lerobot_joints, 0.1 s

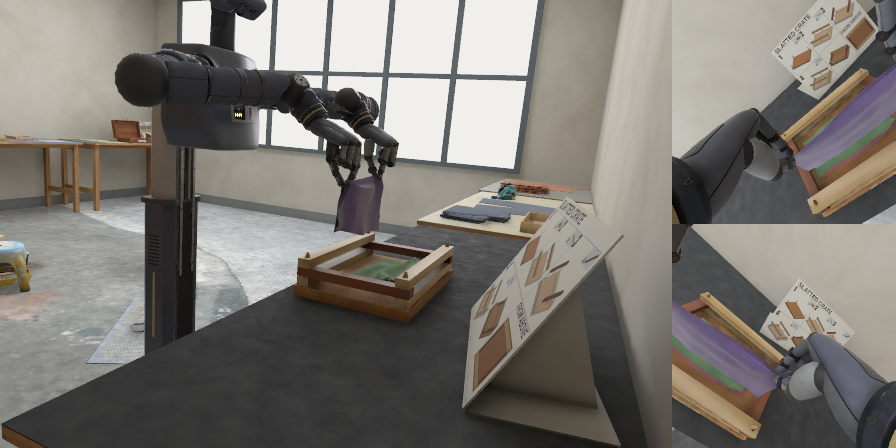R joints 74 65 -76 125 45 -72 64, 526 -245 1053, 12 -1 -99, 99 1 12, 0, tips 15 39 123, 20 53 125, 7 45 63, -10 43 56, -22 41 51. L joints 84 20 -88 106 42 -80 76, 550 -28 1053, 12 -2 -99, -97 22 -12, 0, tips 14 -30 124, 18 -44 123, 6 -45 63, -10 -43 56, -22 -42 51. Torso joints 760. Base. Camera 866 -1250 1160, -32 93 -19, 94 34 8
{"right_j1.pos": 73.7, "right_j2.pos": 64.5, "right_j3.pos": -76.2, "right_j4.pos": 124.8, "right_j5.pos": 44.9, "right_j6.pos": -72.0, "right_j7.pos": 63.7, "right_grip.pos": 0, "right_thumb_x.pos": 14.6, "right_thumb_y.pos": 39.1, "right_thumb_z.pos": 123.1, "right_index_x.pos": 19.8, "right_index_y.pos": 53.3, "right_index_z.pos": 124.6, "right_middle_x.pos": 6.6, "right_middle_y.pos": 44.9, "right_middle_z.pos": 62.8, "right_ring_x.pos": -10.0, "right_ring_y.pos": 42.6, "right_ring_z.pos": 55.7, "right_little_x.pos": -21.8, "right_little_y.pos": 41.5, "right_little_z.pos": 51.2, "left_j1.pos": 83.9, "left_j2.pos": 20.3, "left_j3.pos": -87.8, "left_j4.pos": 106.0, "left_j5.pos": 42.0, "left_j6.pos": -79.6, "left_j7.pos": 75.7, "left_grip.pos": 0, "left_thumb_x.pos": 14.4, "left_thumb_y.pos": -30.2, "left_thumb_z.pos": 124.1, "left_index_x.pos": 18.0, "left_index_y.pos": -43.5, "left_index_z.pos": 123.0, "left_middle_x.pos": 6.5, "left_middle_y.pos": -44.7, "left_middle_z.pos": 62.8, "left_ring_x.pos": -10.2, "left_ring_y.pos": -43.2, "left_ring_z.pos": 55.9, "left_little_x.pos": -21.9, "left_little_y.pos": -41.7, "left_little_z.pos": 50.9, "t1.pos": 759.9, "forward.pos": 0.0, "left.pos": 0.0, "turn_left.pos": 0.0}

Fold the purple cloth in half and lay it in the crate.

{"right_j1.pos": 72.4, "right_j2.pos": 64.8, "right_j3.pos": -76.7, "right_j4.pos": 125.3, "right_j5.pos": 42.2, "right_j6.pos": -71.1, "right_j7.pos": 64.8, "right_grip.pos": 0, "right_thumb_x.pos": 16.8, "right_thumb_y.pos": 53.3, "right_thumb_z.pos": 117.2, "right_index_x.pos": 19.6, "right_index_y.pos": 38.7, "right_index_z.pos": 118.0, "right_middle_x.pos": 6.5, "right_middle_y.pos": 44.8, "right_middle_z.pos": 63.1, "right_ring_x.pos": -10.1, "right_ring_y.pos": 42.8, "right_ring_z.pos": 55.2, "right_little_x.pos": -21.4, "right_little_y.pos": 41.5, "right_little_z.pos": 51.3, "left_j1.pos": 83.1, "left_j2.pos": 20.5, "left_j3.pos": -88.5, "left_j4.pos": 106.4, "left_j5.pos": 40.2, "left_j6.pos": -79.3, "left_j7.pos": 76.4, "left_grip.pos": 0, "left_thumb_x.pos": 16.7, "left_thumb_y.pos": -49.6, "left_thumb_z.pos": 118.1, "left_index_x.pos": 20.8, "left_index_y.pos": -28.8, "left_index_z.pos": 115.7, "left_middle_x.pos": 6.5, "left_middle_y.pos": -44.5, "left_middle_z.pos": 63.4, "left_ring_x.pos": -10.7, "left_ring_y.pos": -43.6, "left_ring_z.pos": 55.4, "left_little_x.pos": -21.5, "left_little_y.pos": -41.6, "left_little_z.pos": 50.8, "t1.pos": 759.7, "forward.pos": 0.1, "left.pos": 0.0, "turn_left.pos": 0.0}
